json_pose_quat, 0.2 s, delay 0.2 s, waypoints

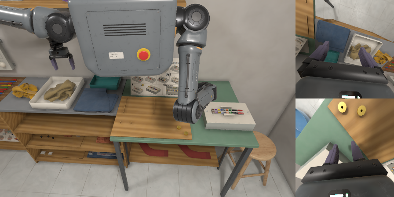R 137 -368 101, 0 -1 -100, 57 82 -1, 40. L 310 436 378, 0 0 -100, 0 100 0, 94. Base. Camera -668 -64 926, 77 0 -64, -2 -100 -3
{"right": {"position": [0.137, -0.368, 0.101], "rotation": [0.002, 0.297, 0.955, -0.005], "gripper": 0.040}, "left": {"position": [0.310, 0.436, 0.378], "rotation": [0.001, 0.000, -1.000, 0.000], "gripper": 0.094}, "base": [0.000, 0.000, 0.000]}

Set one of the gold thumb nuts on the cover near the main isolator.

{"right": {"position": [0.113, -0.275, 0.073], "rotation": [0.005, 0.079, 0.997, 0.001]}, "left": {"rotation": [0.000, 0.000, -1.000, 0.000]}}
